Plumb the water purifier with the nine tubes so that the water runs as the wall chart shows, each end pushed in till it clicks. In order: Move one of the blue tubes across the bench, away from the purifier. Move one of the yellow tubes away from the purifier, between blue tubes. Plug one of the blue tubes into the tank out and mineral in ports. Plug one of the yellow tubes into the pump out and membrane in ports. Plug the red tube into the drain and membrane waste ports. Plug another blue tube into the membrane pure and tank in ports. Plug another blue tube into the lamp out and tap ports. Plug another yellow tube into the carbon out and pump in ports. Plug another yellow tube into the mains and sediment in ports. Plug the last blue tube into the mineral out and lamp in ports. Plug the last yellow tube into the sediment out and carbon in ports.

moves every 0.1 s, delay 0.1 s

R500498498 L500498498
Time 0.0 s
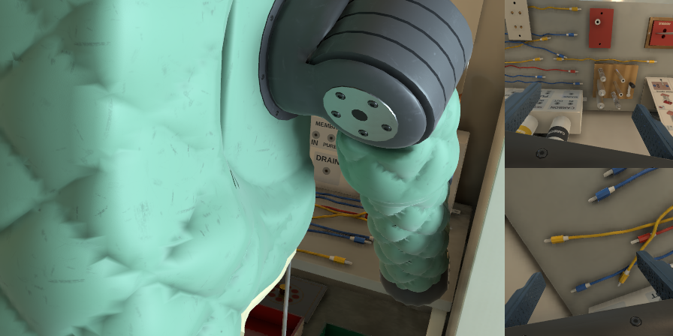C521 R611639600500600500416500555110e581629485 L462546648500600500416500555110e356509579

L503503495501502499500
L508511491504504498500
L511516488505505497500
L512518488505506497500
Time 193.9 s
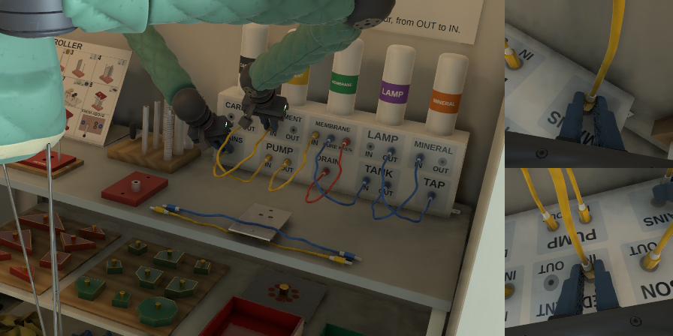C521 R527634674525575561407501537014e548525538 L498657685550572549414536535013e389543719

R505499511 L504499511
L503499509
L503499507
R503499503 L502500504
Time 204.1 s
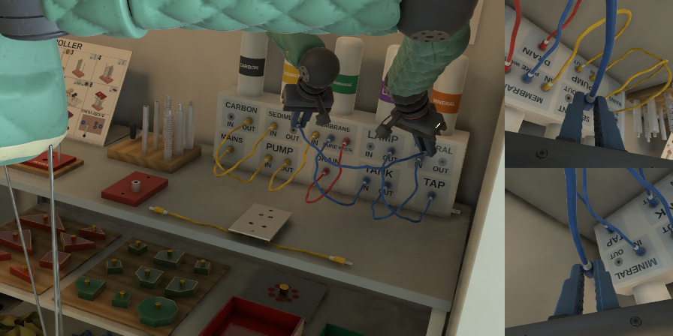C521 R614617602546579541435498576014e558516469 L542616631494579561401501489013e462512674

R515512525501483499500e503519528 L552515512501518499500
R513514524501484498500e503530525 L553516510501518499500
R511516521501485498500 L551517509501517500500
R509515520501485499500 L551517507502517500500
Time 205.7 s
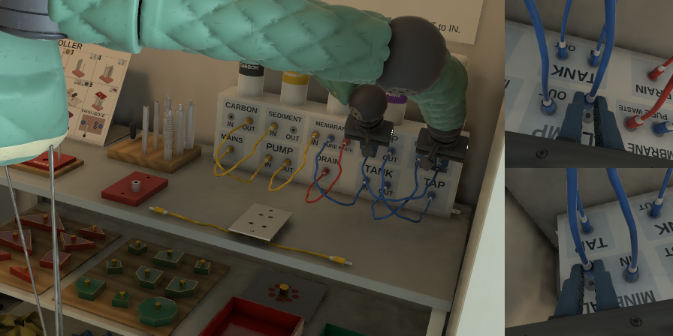C521 R629635627524576560407499537014e559540491 L589635643524577560407500537014e474530658

hold
hold
hold
R499495501 L497496502
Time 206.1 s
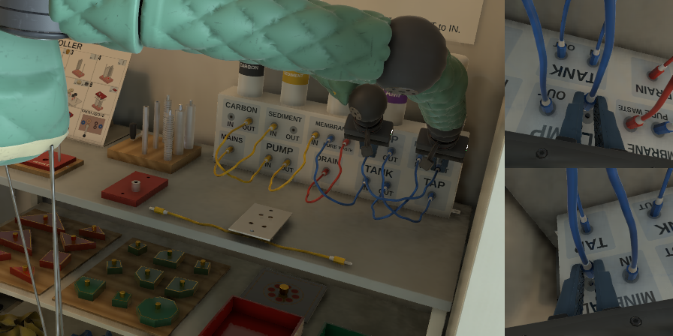C521 R629635627524577560407500537014e559540491 L589635643524577560407500537014e474530658

R501494502 L495495504
R502494502e498513515 L495495505
R501496503e497513514 L497496506
R501496504e497515515 L499497506
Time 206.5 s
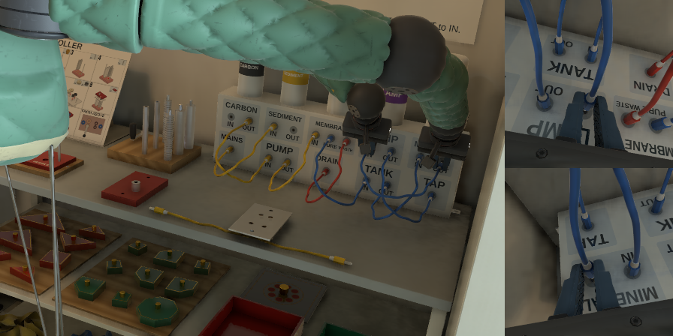C521 R631634627524577560407499537014e559540492 L588634644524577560407500537014e473529660

R500497505e497516517 L500498505
R500497507e497516520 L501498506
R500497509e496517521 L501498509
R502497511e495518523 L502498512
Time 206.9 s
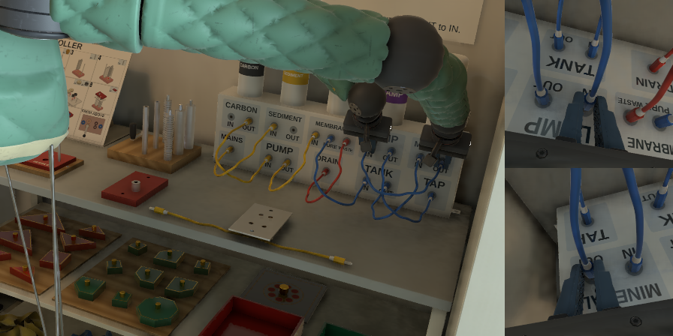C521 R632634630524577560407499537014e558540494 L589634647524577559407500537014e473529660

R503497513 L503498514
R503498512 L503498513
R503497512 L503499513
hold
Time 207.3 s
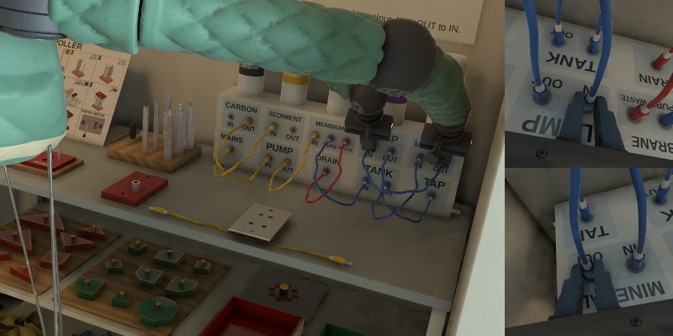C521 R633633632523577559407499537014e558542498 L590634650523578559407500537014e472530661

hold
R500497504 L500498505
R499497501 L499498503
R498497501 L499498502
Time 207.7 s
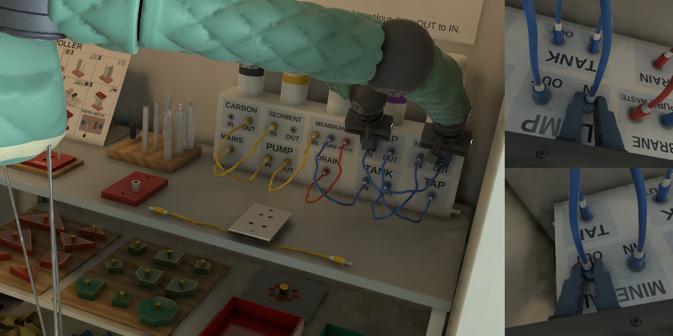C521 R633634632523577559407499537014e558543499 L590634650524577559407500537014e472531661

hold
R498497503
hold
R497498500500500500500 L498498500500500500500
hold
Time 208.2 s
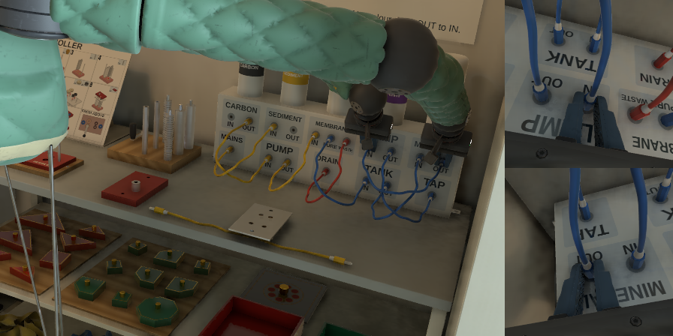C521 R633634632523577559407499537014e558542498 L590634650524577559407500537014e472530661

hold
hold
R497497499
hold
hold
